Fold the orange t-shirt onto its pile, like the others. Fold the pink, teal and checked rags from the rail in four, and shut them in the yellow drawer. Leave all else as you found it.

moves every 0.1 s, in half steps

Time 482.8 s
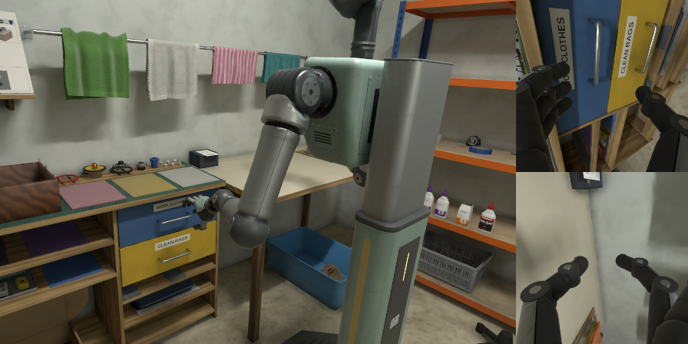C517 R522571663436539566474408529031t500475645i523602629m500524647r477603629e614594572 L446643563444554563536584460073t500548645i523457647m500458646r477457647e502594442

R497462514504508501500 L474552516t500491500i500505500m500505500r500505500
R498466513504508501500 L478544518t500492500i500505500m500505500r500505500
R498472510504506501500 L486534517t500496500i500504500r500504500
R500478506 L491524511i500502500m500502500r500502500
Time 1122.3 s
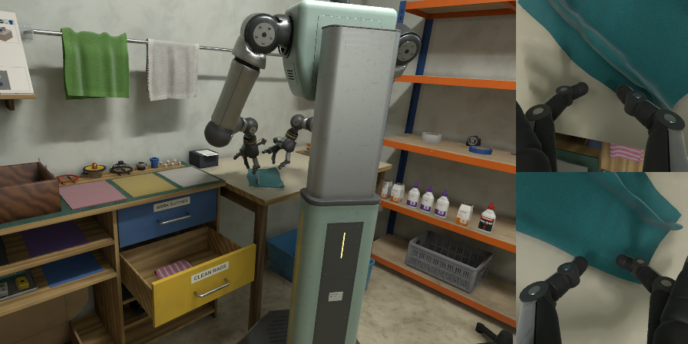C517 R534615670465593506440472575032t500474645i523600632m500524647r477602629e597549592 L501614646507592538561526425032t500526645i523397629m500476647r477397629e472555542

R502500480496518501500 L496498520498518500500
R502500480496518501500 L496498520496518499500
R502500482496516501500 L498498518496518497500
R502500482496516501500 L498498518498518498500
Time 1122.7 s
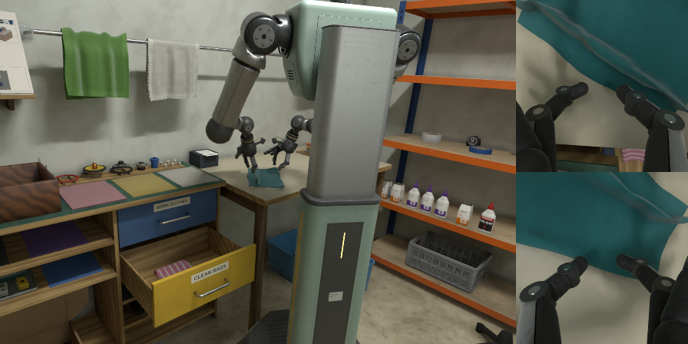C517 R534615666465593508450474583032t500474645i523600632m500524647r477602629e597552586 L500614650513593535550524417032t500526645i523397629m500476647r477397629e472553549

R501498484496518501500 L497500516498518498500
R501500484496518501500 L495500513496518499500
R501500486496518501500e508506491 L497498514496520499500
R502502488496516501500e511504496 L497498514498518498500
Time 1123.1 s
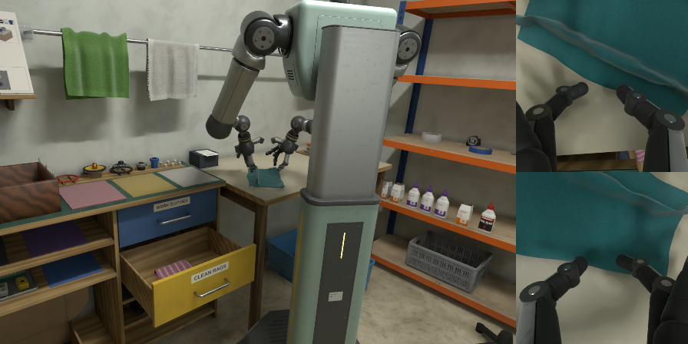C517 R533615663465593510462477590032t500474645i523600632m500524647r477602629e597554582 L499614654519593531538522410032t500526645i523397629m500476647r477397629e471551556

R504502491498514502500e509502498 L498500510498516498500
R501500494498508502500e511500506 L499498504
R501498496e513496517
R502498498500502500500t500502500i500503497m500499500e513496517 L502498500500502500500t500499500
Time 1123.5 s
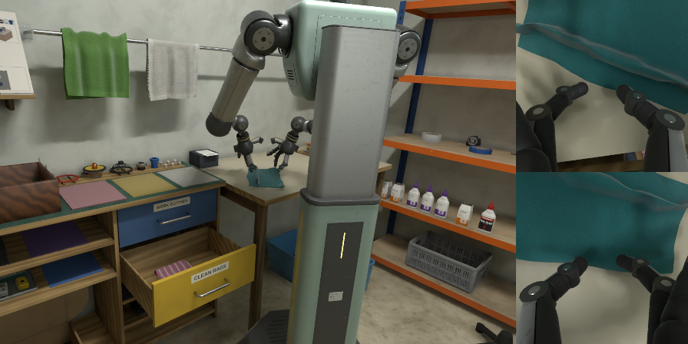C517 R533616661465593510469478592032t500474645i523600632m500524647r477602629e600554583 L499615655522593528532521407032t500526645i523397629m500476647r477397629e471549559

R501498494498508500500t500501500i500502498e509500506 L501498504498508500500
R502500492496514501500 L498500508498514498500
R502502492496518501500 L498500508498518498500
R502502492498518502500 L499500506496518499500
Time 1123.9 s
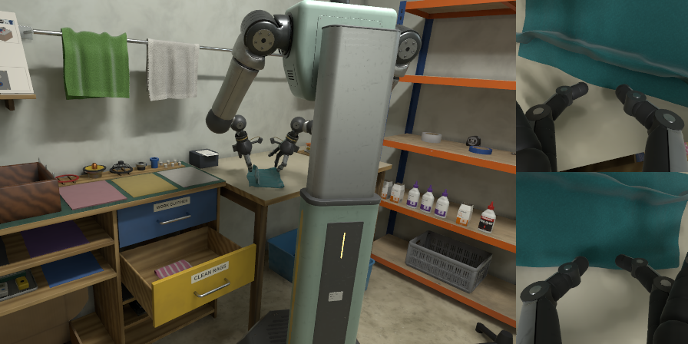C517 R533616660466593512479480596030t500475645i523599633m500523646r477602629e601555582 L499615657526593524521519404031t500525645i523397629m500476647r477397629e470547564

R502502492496518501500i500503498 L501500504496518497500
R504502493496518501500 L501500504498518498500
R501502496496518501500i500504496 L502500502498518498500
R501504496496516501500 L500502502496518499500
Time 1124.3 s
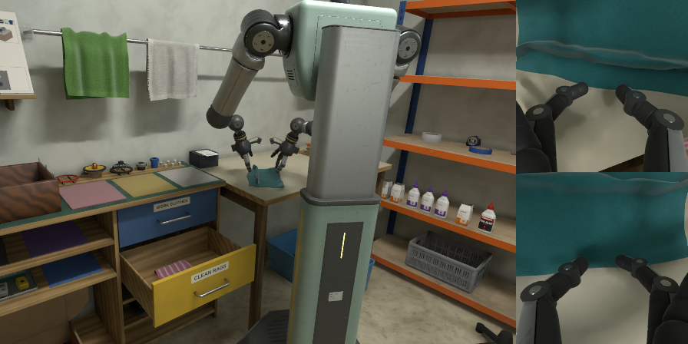C517 R534617659467593513491483598030t500475645i523601631m500523646r477602629e601556579 L499616658530593519510517402031t500525645i523397629m500476647r477397629e469543570

R500508498492512500500 L500506502492512498500
R500514498487506501500 L502510500488506500500
R500518500487502501500e486486530 L502518498486502499500
R502522500488500500500e494484538 L500522498488502500500
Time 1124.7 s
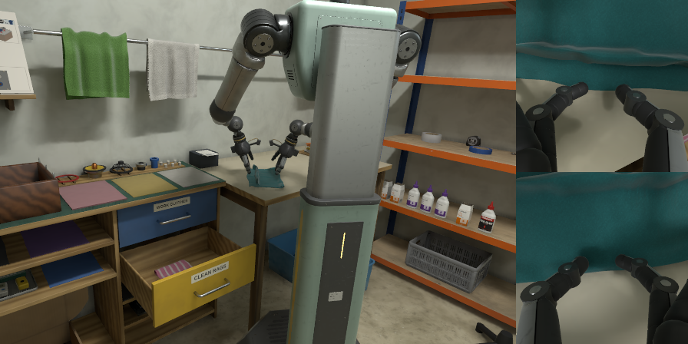C517 R533621659467594507497492600030t500475645i523603629m500523646r477602629e598554581 L498619658532594508504508400031t500525645i523397629m500476647r477397629e471539578

R502520500490500500500e493484533 L502520500490500500500
R502514498492500500500 L502514498492500500500
R501506496 L500506498
hold
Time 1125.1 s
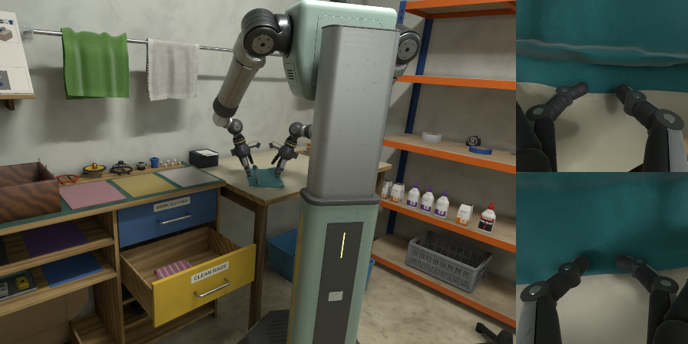C517 R533624659467595502497497600030t500475645i523603629m500523646r477602629e597552585 L498622658533594504503503400031t500525645i523397629m500476647r477397629e474535583

hold
R502498498
hold
L502498498
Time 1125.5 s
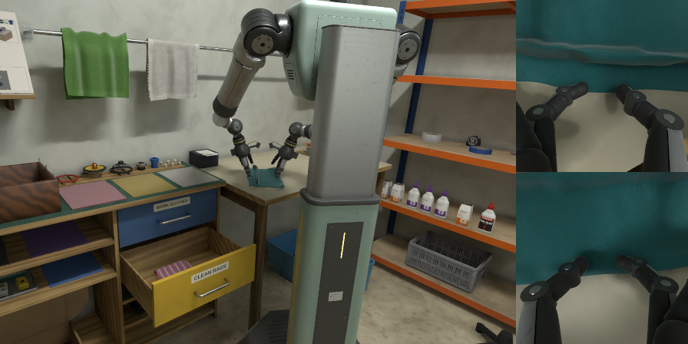C517 R533624659468595502497497600030t500475645i523603629m500523646r477602629e597552585 L498622658532594504503503400031t500525645i523397629m500476647r477397629e474535583

R504500499 L504498499
R504500499 L506496499
L505496497
hold
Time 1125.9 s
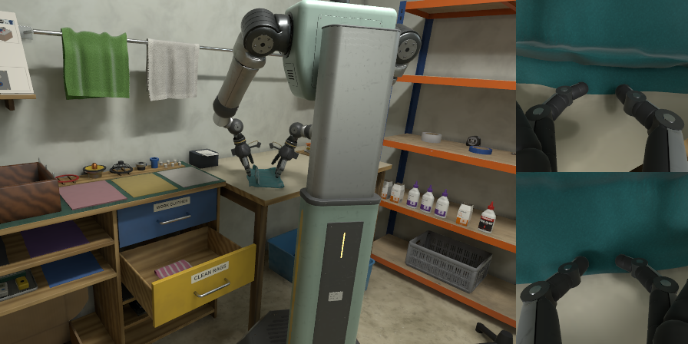C517 R534624660467595502497497600030t500475645i523603629m500523646r477602629e597552585 L499622658532595504503503400031t500525645i523397629m500476647r477397629e474535583

R502498500
hold
R502500498498500500500 L500500498498500500500
R501504496496500501500 L502504498496500501500
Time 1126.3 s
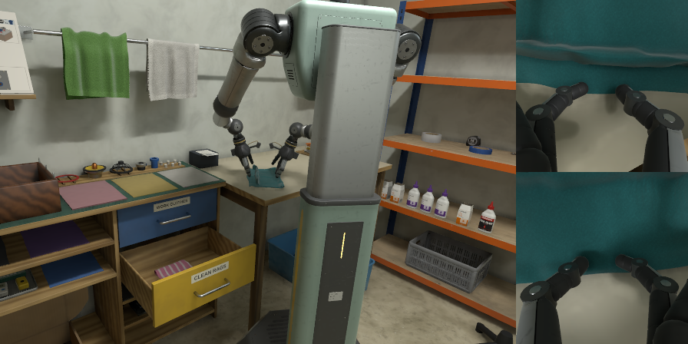C517 R534624660468595501497498600030t500475645i523603629m500523646r477602629e597552586 L499623658533594503503502400031t500525645i523397629m500476647r477397629e474535584

R498508498494500501500 L502508498494500501500
R498508498494500501500 L503510496494500501500
R498504498494500499500 L502506498
hold
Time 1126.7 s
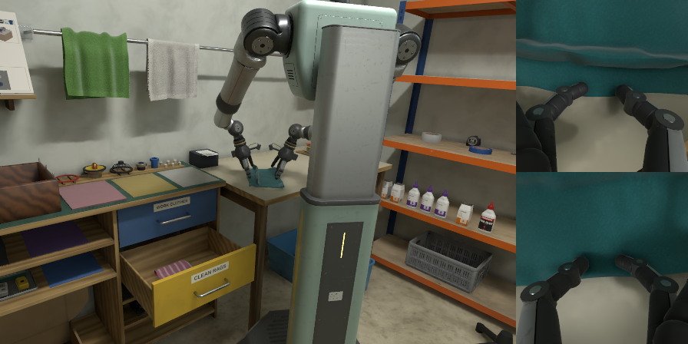C517 R533626659468595497497502600030t500475645i523603629m500523646r477602629e596550588 L499625659532595500503498400031t500525645i523397629m500476647r477397629e476532588

R500498498
hold
hold
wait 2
R502500498 L503500496
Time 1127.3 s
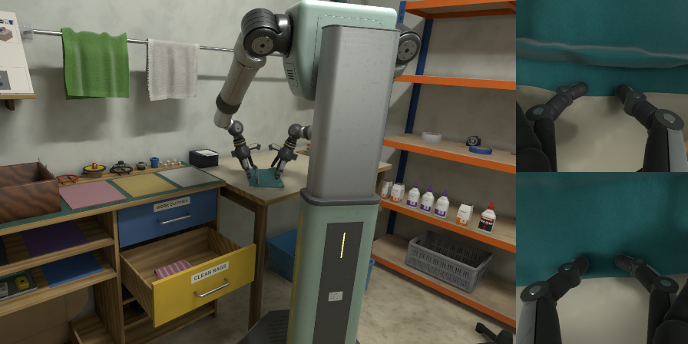C517 R533626659468595497497502600030t500475645i523603629m500523646r477602629e595550589 L499625658532595500503499400031t500525645i523397629m500476647r477397629e476532588

R500502498 L505502497
R500504498 L505504497
R498504498 L504502499
R498506498 L505504497
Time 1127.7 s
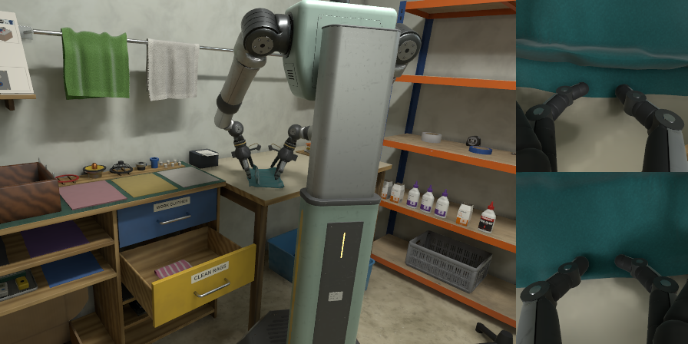C517 R533627659468595497497502600030t500475645i523603629m500522646r477602629e596550589 L499626659532595500503499400030t500525645i523397629m500477646r477397629e477532588

L503504496498500500500
Rm500502501
hold
L503504495
Lm500498501
Rm500503502
hold
Lm500497501
Rm500504502
R501504496
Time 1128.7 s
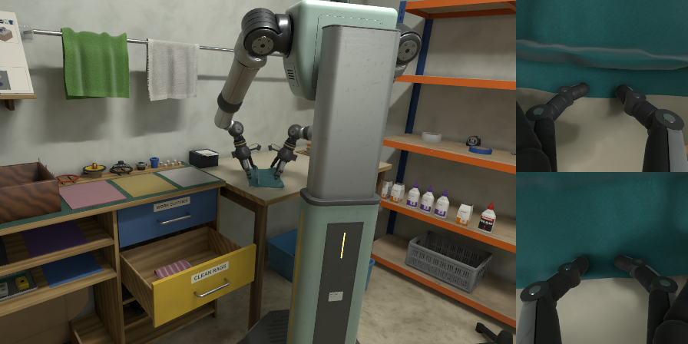C517 R533627660468595497497502600029t500475645i523603629m500522646r477602629e596550589 L499626659532595500503498400030t500525645i523397629m500478646r477397629e477531589

hold
Rt500502499m500501501 Lt500498500m500499501
Rt500505499i500498502m500494499r500499501 Lt500496499m500504499r500501501
R501504496500500500500t500510497i500496504m500486496r500495504 Lt500489497i500503503m500514496r500504504
Rt500515495i500494505m500478492r500494505 Lt500484494i500506505m500523491r500506505
R501504496t500516494i500494505m500478491r500494505 Lt500483494i500506505m500522491r500506505
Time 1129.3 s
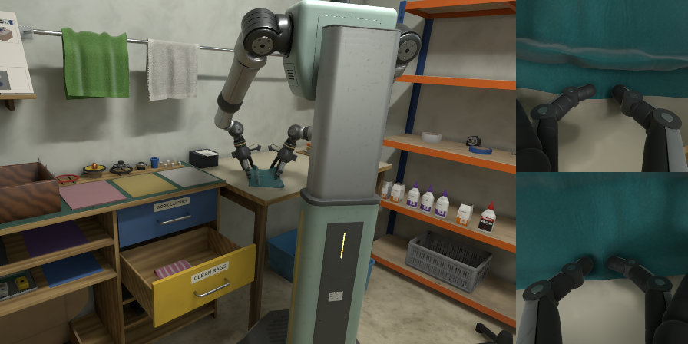C517 R533628659468595497497502600010t500482643i523600632m500510643r477599632e596550589 L499626658532595499503498400010t500518643i523400631m500490642r477400632e477531589

Rt500513496i500494505m500486494r500494505 L503502496t500486495i500506505m500515494r500506505
R502500498502500500500t500506499i500494505m500496500r500493505 L505500497t500508504i500495496m500484507r500495495
R502498498500500500500t500505500i500493505m500498501r500493505 L500496498t500510505m500484508
Rt500505499m500497500r500493504 Lt500512505m500486506r500496496
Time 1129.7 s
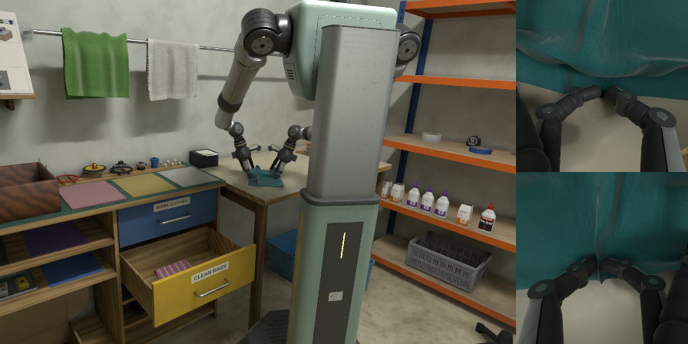C517 R533628659468595498497502600001t500487643i523592638m500505642r477591638e596550589 L499626659532595499503498400008t500514642i523400631m500488644r477402633e477531589

R500500498t500506499m500495499r500493504 L501500496t500511504m500493503r500496496
Rt500507498i500496503r500493504 Lt500509503m500494502
Ri500495503r500493504 Lt500509503m500494502r500496496
Ri500497502r500493504 Lm500494502
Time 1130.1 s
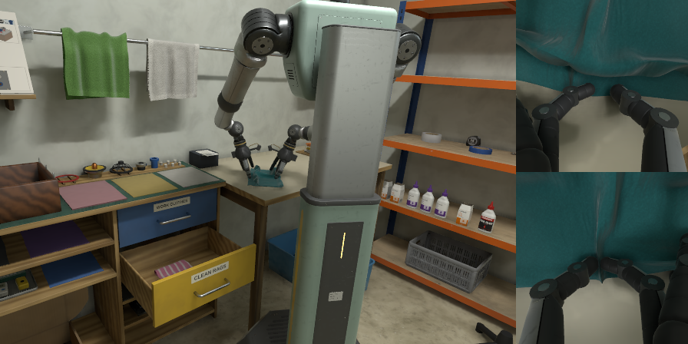C517 R533627660468595498497501600000t500487643i523587641m500505643r477587640e596550589 L499626659532595499503498400018t500519645i523398630m500484646r477402633e477531589

R501502496502500500500t500511496i500501499m500488495r500493504 L501502494t500508502m500493502
R503500496504500501500t500514494i500500499m500484492 L501500494
R503500496506500501500i500499500r500494503 L501498494t500509501m500491501
R501500496508500502500t500514494i500496502m500483492r500495502 L503496496t500505501m500494501r500496496
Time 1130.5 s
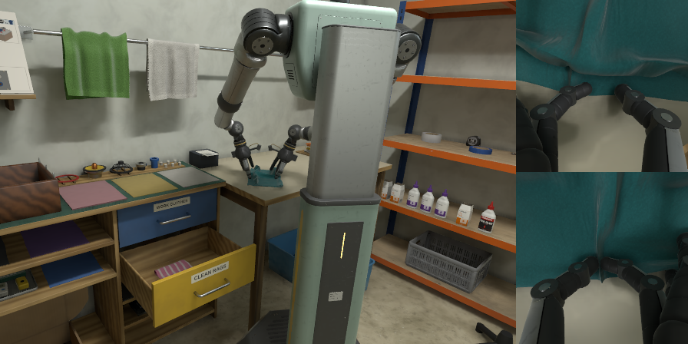C517 R533627660468595501497498600000t500488644i523585642m500505643r477583643e597551587 L499625659532595499503498400028t500525646i523398630m500480647r477403634e477531589

R501500496508500502500i500494503r500496502 L502496498t500506500m500492501
R503500496506500501500r500497502 L502496500t500499499m500493500
R503500496504500501500 Lt500497499
Rt500515493i500497501r500498501 Lt500496499m500497500r500496497
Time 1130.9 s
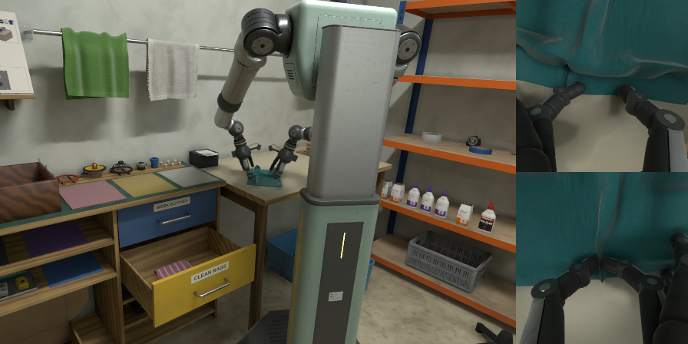C517 R533627659467594505497494600000t500488644i523580644m500505643r477579645e599553585 L499625659532595499503498400038t500528646i523398630m500473647r477403634e477531589

Rr500499500 L502498500498500500500t500497499m500503500
L502498502m500505499
L502500502m500505499r500496496
L502502500
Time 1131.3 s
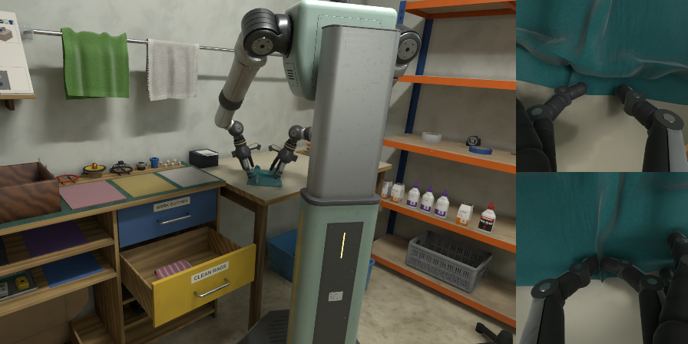C517 R533627659467594505497494600000t500488644i523578645m500506643r477578645e599553585 L499625660533594498503497400033t500525645i523398630m500475647r477401632e478529592

Lm500502500r500496497
Lr500498498
L501500496498500502500r500496497
Lm500500501r500498498
